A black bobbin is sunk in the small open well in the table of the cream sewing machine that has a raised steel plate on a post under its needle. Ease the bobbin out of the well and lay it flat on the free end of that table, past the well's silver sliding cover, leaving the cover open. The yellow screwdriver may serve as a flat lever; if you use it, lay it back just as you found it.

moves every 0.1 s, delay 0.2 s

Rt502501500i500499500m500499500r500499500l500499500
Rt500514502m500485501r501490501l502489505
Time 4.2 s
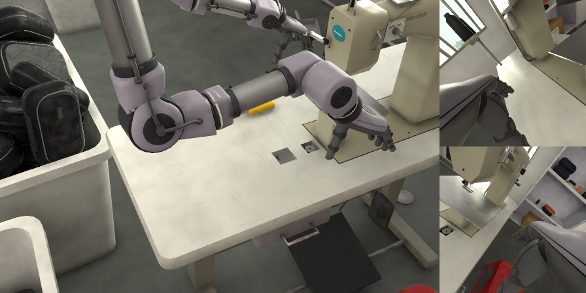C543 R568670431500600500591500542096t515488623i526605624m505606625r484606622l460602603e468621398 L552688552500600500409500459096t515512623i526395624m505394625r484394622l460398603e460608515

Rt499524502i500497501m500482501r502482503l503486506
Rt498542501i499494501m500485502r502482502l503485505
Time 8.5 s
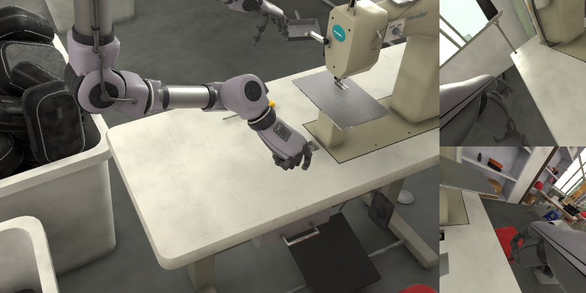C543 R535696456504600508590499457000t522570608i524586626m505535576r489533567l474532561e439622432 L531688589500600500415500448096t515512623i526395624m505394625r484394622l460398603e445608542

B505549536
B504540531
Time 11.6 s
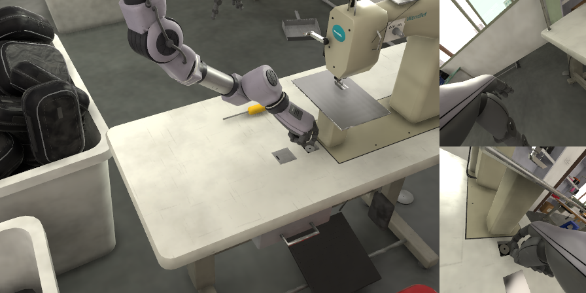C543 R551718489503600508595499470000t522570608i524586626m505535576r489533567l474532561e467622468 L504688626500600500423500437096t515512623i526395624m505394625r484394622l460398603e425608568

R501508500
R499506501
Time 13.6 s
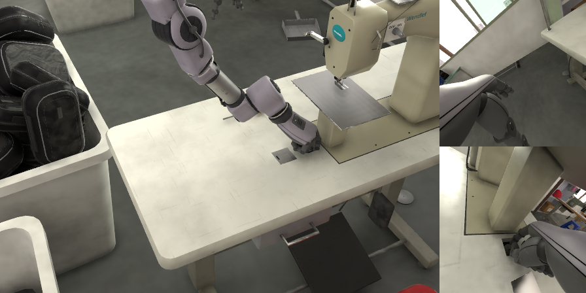C543 R553725489503600508595499470000t522570608i524586625m505535576r489533567l474532561e476619473 L504688626500600500423500437096t515512623i526395624m505394625r484394622l460398603e425608568

R495497502i500499501
R496496502i500497501
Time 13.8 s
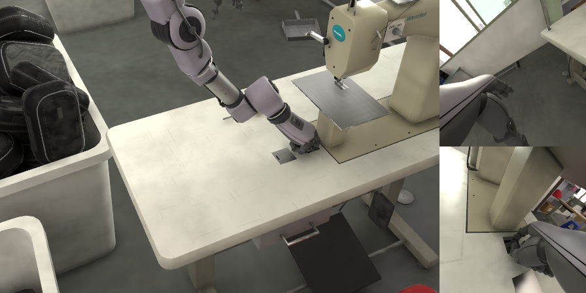C543 R552725489503600508595499470000t522570608i524588625m505535576r489533567l474532561e474619473 L504688626500600500423500437096t515512623i526395624m505394625r484394622l460398603e425608568

R497495502i499493502
R498494501i499489501
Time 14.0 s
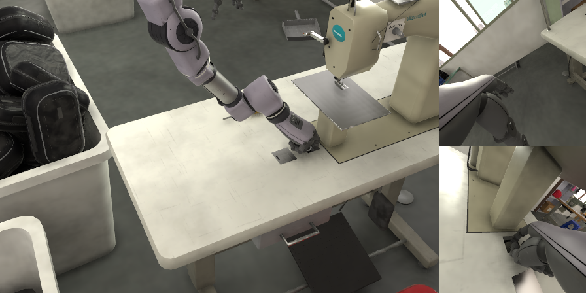C543 R551724489503600508595499470000t522570608i525591625m505535576r489533567l474532561e472620472 L504688626500600500423500437096t515512623i526395624m505394625r484394622l460398603e425608568

R497494502i499485501
R495495502i499485500
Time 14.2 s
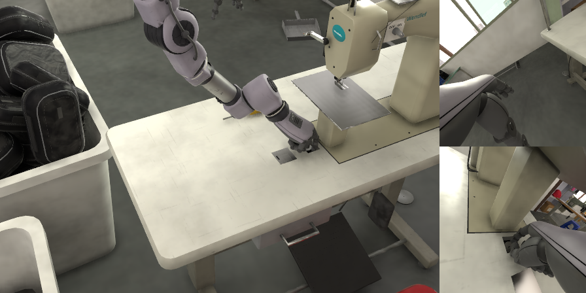C543 R551723489503600508595499470000t522570608i524590626m505535576r489533567l474532561e470621471 L504688626500600500423500437096t515512623i526395624m505394625r484394622l460398603e425608568

R494496503i499487499
R493498503i499491499
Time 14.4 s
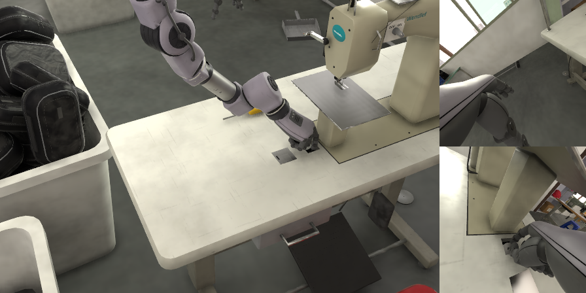C543 R551721489504600508595499470000t522570608i524587626m505535576r489533567l474532561e468621470 L504688626500600500423500437096t515512623i526395624m505394625r484394622l460398603e425608568

R492499503i500495499
R493499502i500498498
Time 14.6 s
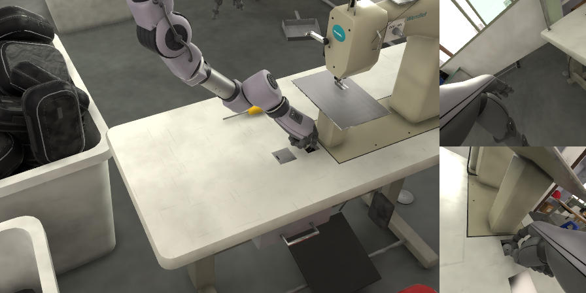C543 R551720490504600508595499470000t522570608i524585626m505535576r489533567l474532561e467621469 L504688626500600500423500437096t515512623i526395624m505394625r484394622l460398603e425608568

R494499501i500502499
R496499501i500504499
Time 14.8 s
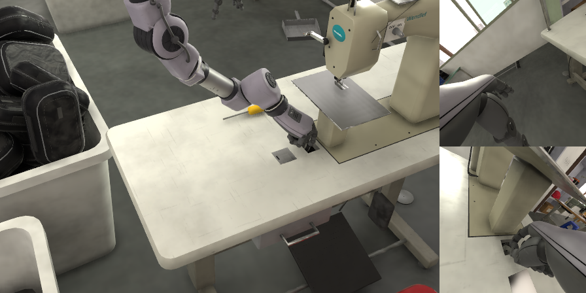C543 R550719490504600508595499470000t522570608i524583626m505535576r489533567l474532561e466622469 L504688626500600500423500437096t515512623i526395624m505394625r484394622l460398603e425608568

R497499501i500505500
R498497501i500505501
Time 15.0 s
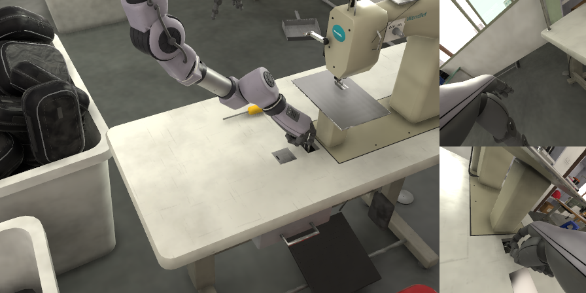C543 R548719490504600508595499470000t522570608i524585624m505535576r489533567l474532561e464622468 L504688626500600500423500437096t515512623i526395624m505394625r484394622l460398603e425608568

R500495500i500502501
R502495499i500498501
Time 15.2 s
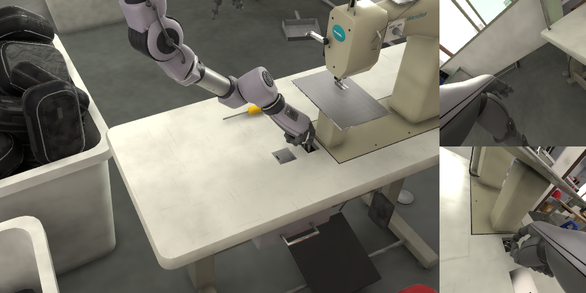C543 R548718491503600508595499470000t522570608i524588624m505535576r489533567l474532561e463622467 L504688626500600500423500437096t515512623i526395624m505394625r484394622l460398603e425608568

R504496499
R504497499i500497500
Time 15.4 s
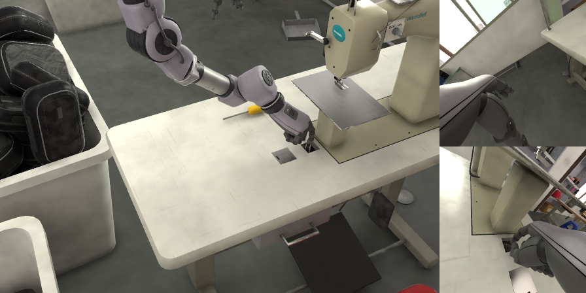C543 R548717491503600508595499470000t522570608i524590625m505535576r489533567l474532561e463622467 L504688626500600500423500437096t515512623i526395624m505394625r484394622l460398603e425608568

hold
hold
